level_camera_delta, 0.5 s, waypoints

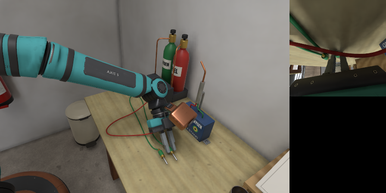R 103 524 388, 28 71 -65, 92 0 40, 14. Camera 542, 1 60 80, 100 -2 0

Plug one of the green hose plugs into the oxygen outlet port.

R486453530500485500486
